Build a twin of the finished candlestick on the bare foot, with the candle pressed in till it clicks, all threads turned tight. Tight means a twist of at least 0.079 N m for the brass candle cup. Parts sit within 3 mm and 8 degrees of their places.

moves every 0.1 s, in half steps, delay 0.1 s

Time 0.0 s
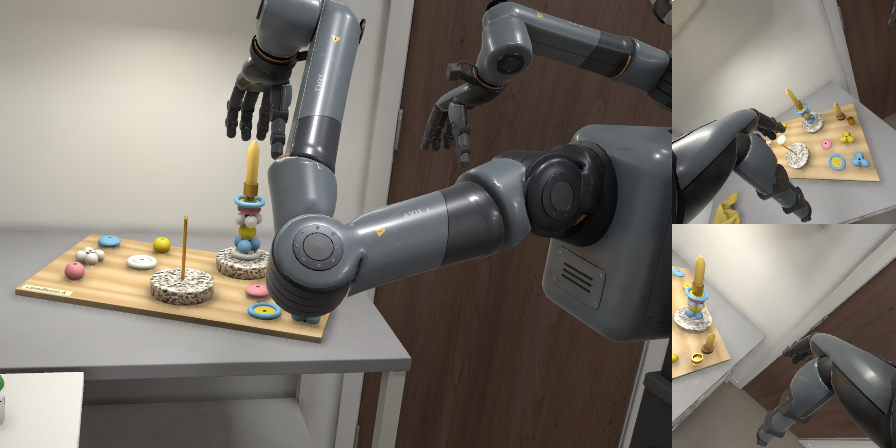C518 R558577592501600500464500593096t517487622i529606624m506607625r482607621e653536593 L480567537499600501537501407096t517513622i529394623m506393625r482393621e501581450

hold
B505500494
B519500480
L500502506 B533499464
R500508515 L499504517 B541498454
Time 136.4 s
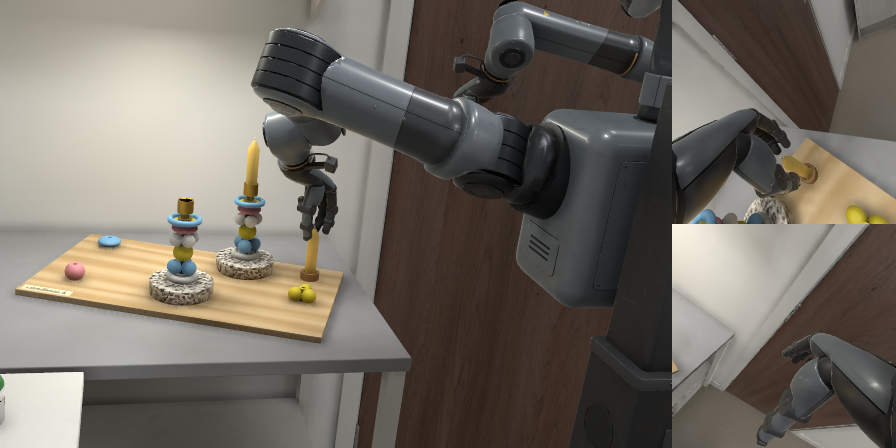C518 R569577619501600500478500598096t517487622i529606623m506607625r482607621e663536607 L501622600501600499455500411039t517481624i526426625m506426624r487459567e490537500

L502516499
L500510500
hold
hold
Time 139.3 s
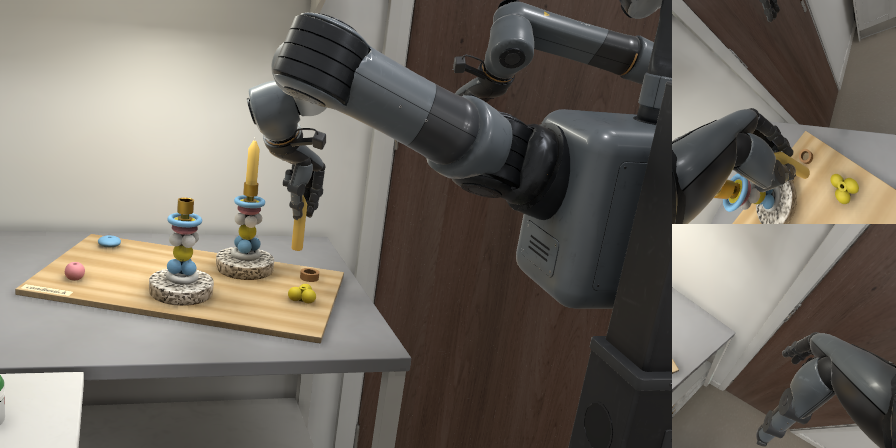C518 R569577619501600500478500598096t517487622i529606623m506607625r482607621e663536607 L494606584500600501456500410012t516469623i524442625m506439625r487458557e499531482

L426444438498498499500
L418448453499498498500
L409452465
L403454480498498501500
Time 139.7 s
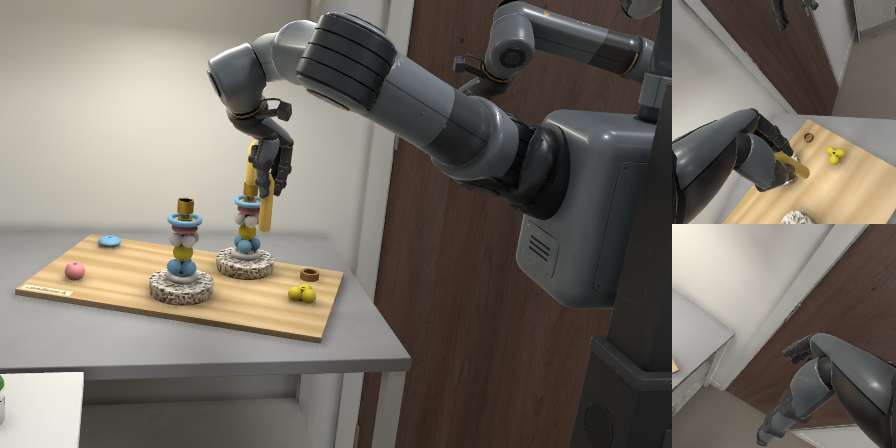C518 R569577619501600500478500598096t517487622i529606623m506607625r482607621e663536607 L476592570500600501458501409012t516469623i524442625m506439625r486458556e504530474

L400458491498496501500
L411466500
L424474505
L444482508
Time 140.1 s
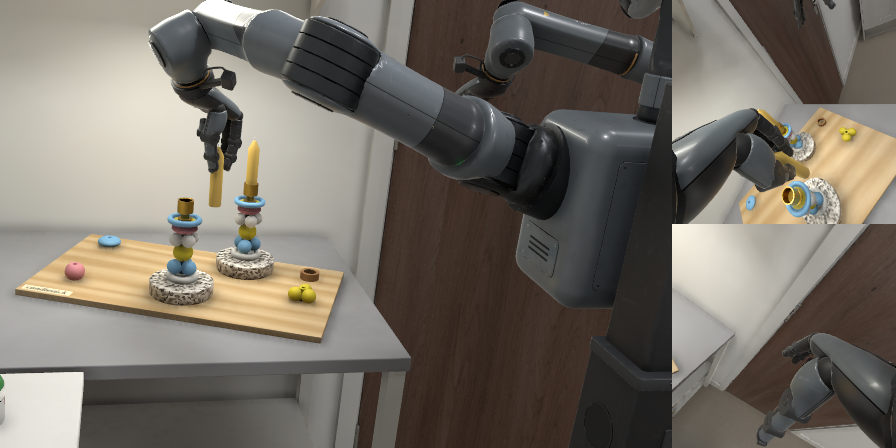C518 R569577619501600500478500598096t517487622i529606623m506607625r482607621e663536607 L457584568500600500459500409012t516469623i524442625m506439625r486458556e500532480

L459488508500498500500
L472496504
L484500502
hold
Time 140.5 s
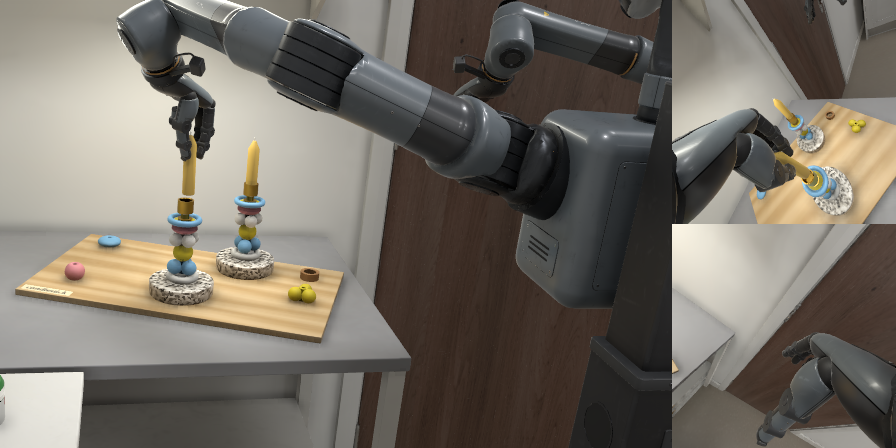C518 R569577619501600500478500598096t517487622i529606623m506607625r482607621e663536607 L447582569501600500460500408012t516469623i524442625m506439625r486458556e496533487

L500500500
L500500500501500502500
hold
L502500499
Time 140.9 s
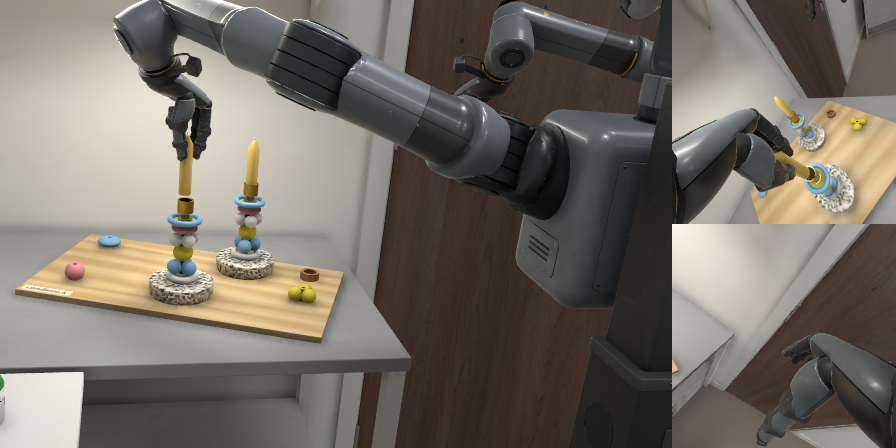C518 R569577619501600500478500598096t517487622i529606623m506607625r482607621e663536607 L446582569500600500460500408012t516469623i524442625m506439625r486458556e496533487

L503502497
L507504494
L507504494
hold
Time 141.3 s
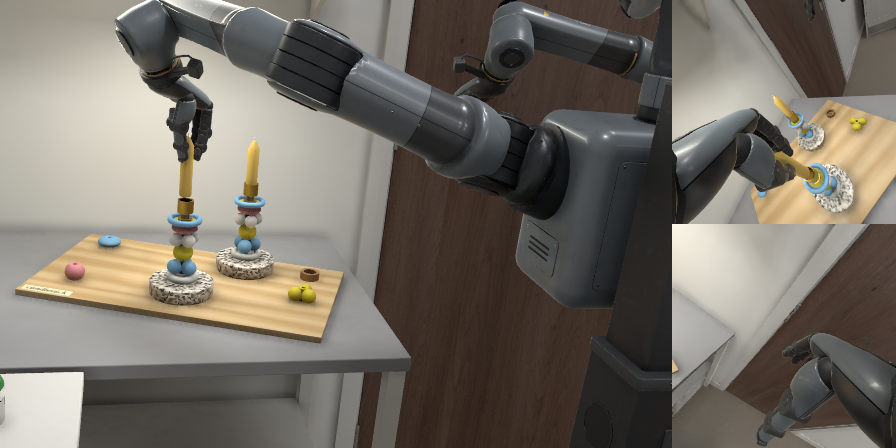C518 R569577619501600500478500598096t517487622i529606623m506607625r482607621e663536607 L447583568500600500460500408012t516469623i524442625m506439625r486458556e496533486

L502502499
L500506500
L500510500t503482494m500510495
L500510500
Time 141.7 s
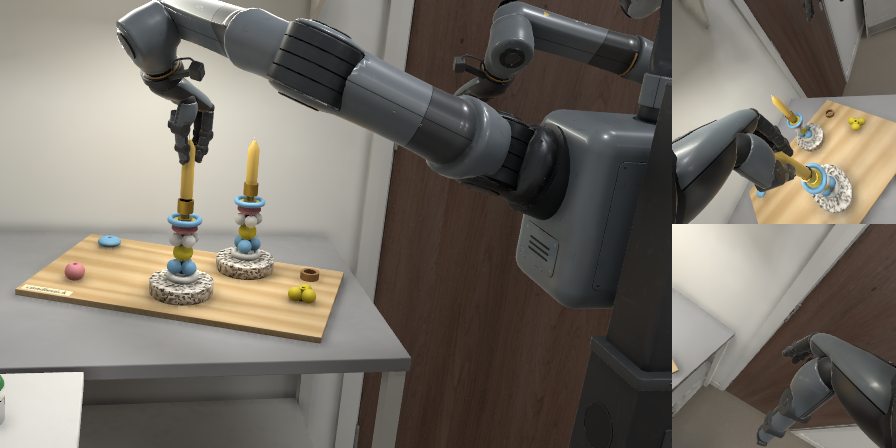C518 R569577619501600500478500598096t517487622i529606623m506607625r482607621e663536607 L447584568500600500460500408012t516469623i524442625m506439625r486458556e496533486

L500510500
L500508500
L502508499
L502510499
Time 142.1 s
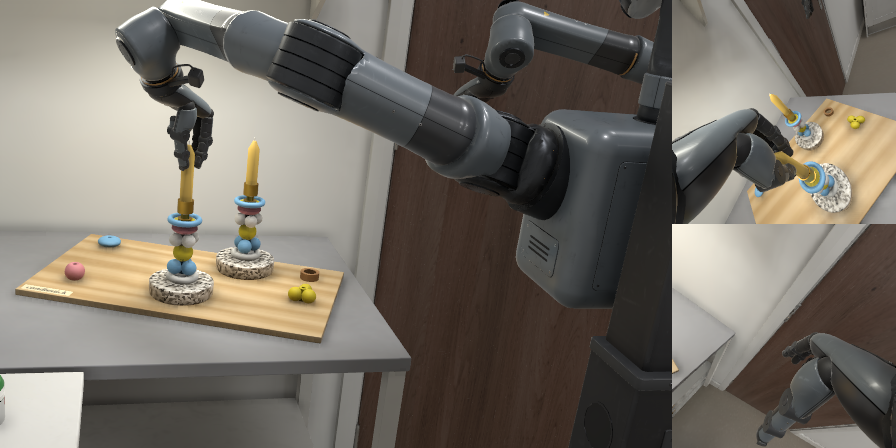C518 R569577619501600500478500598096t517487622i529606623m506607625r482607621e663536607 L447586568500600500460500408012t517469623i524442625m506440624r486458556e496533486

L500510500
L500508500
L500508500
L500510500
